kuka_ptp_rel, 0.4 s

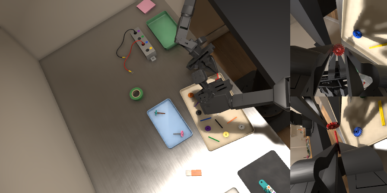R joints 43 48 68 -118 -66 -46, 364 39 73, -42 72 -56, 67 -16 -72, 3. L joints 31 41 79 54 81 -81, 382 89 81, -54 -61 -58, 83 -25 -51, 25. Camera 638 571 1188, 3 -45 -89, -90 38 -23

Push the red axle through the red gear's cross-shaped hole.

R: PTP_REL {A1 0.07, A2 0.23, A3 -0.91, A4 -0.20, A5 -0.13, A6 0.87}
R: GRIP(0.0)
L: GRIP(14.5)
